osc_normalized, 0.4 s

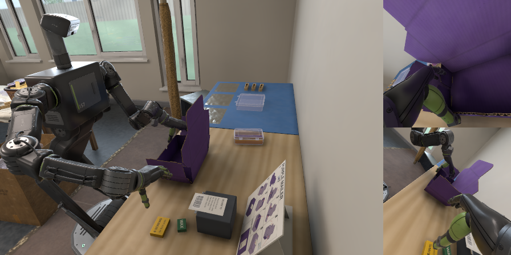R 551 -287 109, 10 25 -96, 5 96 26, 96, tips 15 -12 123, 21 106 124, 4 106 125, -13 106 121, -28 102 103. L 510 93 70, 14 5 -99, -92 -36 -15, 96, tips 14 15 120, 21 -109 122, 4 -124 115, -12 -110 119, -28 -108 100. Base. Camera 904 -820 658, -31 83 -46, 95 31 -8

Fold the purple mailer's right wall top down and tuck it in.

[0.030, 0.124, 0.012, 0.113, -0.032, 0.000, -0.63, 0.007, 0.122, 0.016, -0.001, -0.067, 0.013, 0.000, -0.021, 0.000, 0.000, -0.039, 0.000, 0.003, -0.023, 0.015, 0.000, 0.000, 0.000, 0.000, 0.000, 0.000, -1.00, 0.000, 0.000, 0.000, 0.000, 0.000, 0.000, 0.000, 0.000, 0.000, 0.000, 0.000, 0.000, 0.000, 0.000, 0.000, 0.000, 0.000, 0.000]
